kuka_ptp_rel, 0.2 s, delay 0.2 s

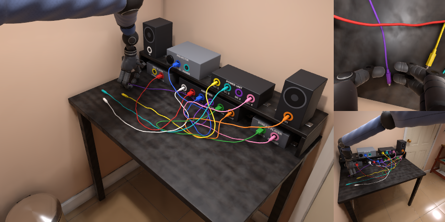R joints 79 48 -112 56 -60 12 -40, 859 -620 4, 1 6 -100, -79 61 2, 19, tips 0 -22 159, 15 20 160, -15 20 160. Torso joints 826. Base. Camera -411 -650 775, 80 -10 -60, -12 -99 1

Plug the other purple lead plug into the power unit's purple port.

PTP_REL {A1 -0.13, A2 -0.07, A3 -0.01, A4 -0.21, A5 0.10, A6 0.06, A7 -0.09}
GRIP(17.5)
